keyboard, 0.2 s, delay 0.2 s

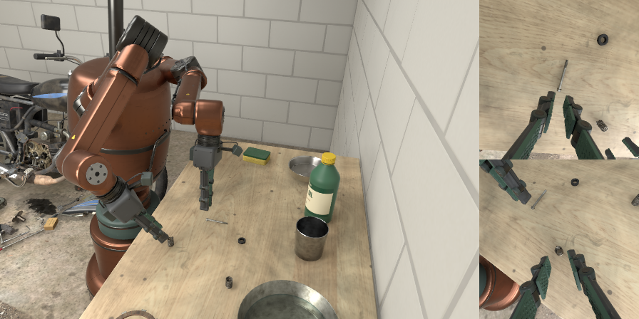R -194 643 704, 43 86 27, 53 0 -85, 33. L -77 648 840, -4 98 -18, -22 -18 -96, 18. Camera 713, 2 51 86, 100 -3 0

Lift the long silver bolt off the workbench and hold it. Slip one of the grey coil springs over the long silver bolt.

R> d5 f11 w3 L> a1 f11 s2 x1
